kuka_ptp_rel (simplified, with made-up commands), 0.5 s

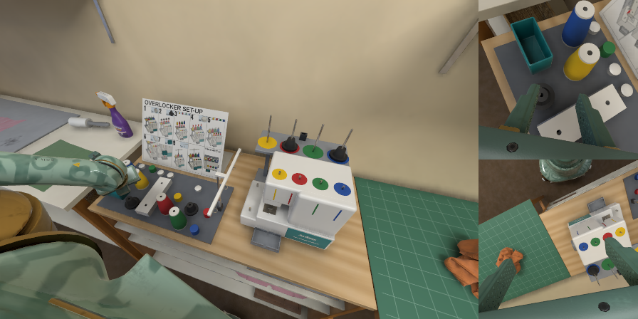R joints 154 29 -96 90 -94 143 -168, 323 -129 644, 0 0 -100, 0 100 0, 110. L joints 80 103 -118 122 46 -71 -46, 269 588 129, 24 52 -82, 91 -42 0, 46. Torso joints 366. Base. Head 30 45. Camera 127 41 645, 62 35 -70, 50 -87 0

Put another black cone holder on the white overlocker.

R: PTP_REL {A1 0.02, A2 0.03, A3 0.04, A4 0.06, A5 0.03, A6 0.00, A7 0.06}
L: PTP_REL {A1 -2.40, A2 -4.56, A3 -3.99, A4 -6.18, A5 -3.11, A6 3.08, A7 8.18}
